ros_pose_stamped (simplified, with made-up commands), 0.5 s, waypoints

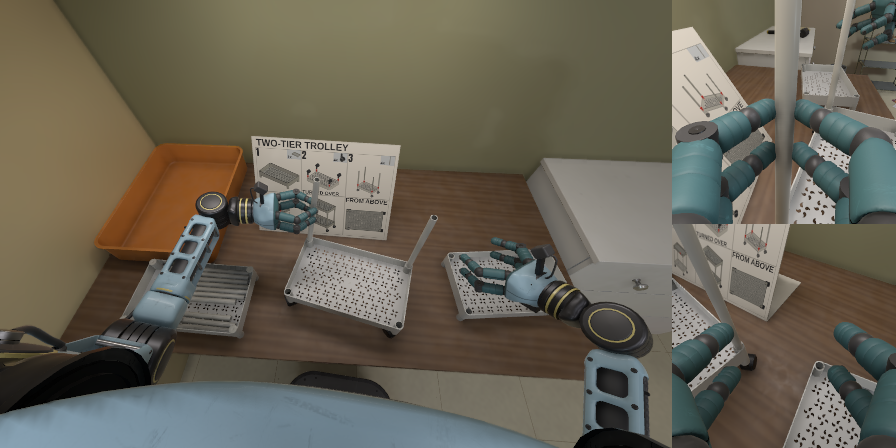R 417 -260 244, 71 49 -50, 57 -82 1, 70, tips 19 -43 131, 19 43 131, -19 43 131, -19 -43 131. L 496 123 232, 24 -96 -15, -97 -25 1, 8, tips 18 13 131, 19 -12 131, -19 -12 131, -19 12 131. Base. Head 8 56. Camera 122 10 750, 55 8 -83, 14 -99 0
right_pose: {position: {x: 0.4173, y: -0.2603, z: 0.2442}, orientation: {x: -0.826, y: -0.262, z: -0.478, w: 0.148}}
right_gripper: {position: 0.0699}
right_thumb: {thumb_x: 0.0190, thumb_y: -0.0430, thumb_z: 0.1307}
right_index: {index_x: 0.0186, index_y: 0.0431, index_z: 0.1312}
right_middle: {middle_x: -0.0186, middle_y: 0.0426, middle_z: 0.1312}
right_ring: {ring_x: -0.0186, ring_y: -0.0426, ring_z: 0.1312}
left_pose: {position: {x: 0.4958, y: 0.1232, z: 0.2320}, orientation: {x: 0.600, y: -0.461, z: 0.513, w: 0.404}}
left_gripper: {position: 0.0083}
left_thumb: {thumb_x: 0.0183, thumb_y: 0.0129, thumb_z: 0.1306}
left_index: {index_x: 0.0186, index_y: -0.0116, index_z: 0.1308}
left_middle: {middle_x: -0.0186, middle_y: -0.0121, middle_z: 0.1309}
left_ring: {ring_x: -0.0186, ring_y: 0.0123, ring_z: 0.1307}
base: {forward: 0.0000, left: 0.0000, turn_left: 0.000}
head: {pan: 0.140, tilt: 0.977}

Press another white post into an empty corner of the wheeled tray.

right_pose: {position: {x: 0.4176, y: -0.2602, z: 0.2440}, orientation: {x: -0.826, y: -0.262, z: -0.478, w: 0.148}}
right_gripper: {position: 0.0698}
right_thumb: {thumb_x: 0.0190, thumb_y: -0.0432, thumb_z: 0.1307}
right_index: {index_x: 0.0186, index_y: 0.0432, index_z: 0.1307}
right_middle: {middle_x: -0.0186, middle_y: 0.0427, middle_z: 0.1310}
right_ring: {ring_x: -0.0186, ring_y: -0.0429, ring_z: 0.1312}
left_pose: {position: {x: 0.4925, y: 0.1381, z: 0.2295}, orientation: {x: 0.570, y: -0.436, z: 0.546, w: 0.432}}
left_gripper: {position: 0.0000}
left_thumb: {thumb_x: 0.0184, thumb_y: -0.0002, thumb_z: 0.1253}
left_index: {index_x: 0.0186, index_y: 0.0103, index_z: 0.1198}
left_middle: {middle_x: -0.0186, middle_y: 0.0093, middle_z: 0.1199}
left_ring: {ring_x: -0.0186, ring_y: -0.0091, ring_z: 0.1198}
